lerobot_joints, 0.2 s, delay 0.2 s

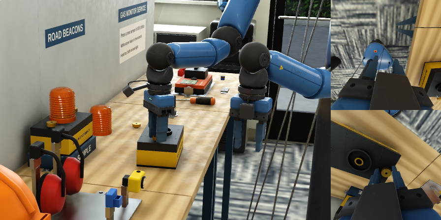R joints -29 29 66 0 -95 -157, 541 44 942, 0 0 -100, -12 99 0, 35. L joints 9 -6 119 0 -113 36, 379 264 972, -1 0 -100, 71 -71 0, 43. Torso joints 807. Base. Camera 1061 1412 1426, -35 -90 -27, -93 36 3
{"right_j1.pos": -29.5, "right_j2.pos": 29.2, "right_j3.pos": 66.1, "right_j4.pos": -0.1, "right_j5.pos": -95.1, "right_j6.pos": -157.2, "right_grip.pos": 37, "left_j1.pos": 9.2, "left_j2.pos": -6.4, "left_j3.pos": 119.2, "left_j4.pos": 0.0, "left_j5.pos": -113.1, "left_j6.pos": 35.7, "left_grip.pos": 46, "t1.pos": 807.4, "forward.pos": 0.0, "left.pos": 0.0, "turn_left.pos": 0.0}

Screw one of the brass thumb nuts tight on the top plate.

{"right_j1.pos": -29.5, "right_j2.pos": 29.2, "right_j3.pos": 66.0, "right_j4.pos": -0.1, "right_j5.pos": -95.0, "right_j6.pos": -157.8, "right_grip.pos": 0, "left_j1.pos": 9.2, "left_j2.pos": -6.4, "left_j3.pos": 119.2, "left_j4.pos": 0.0, "left_j5.pos": -113.1, "left_j6.pos": 35.7, "left_grip.pos": 46, "t1.pos": 807.4, "forward.pos": 0.0, "left.pos": 0.0, "turn_left.pos": 0.0}
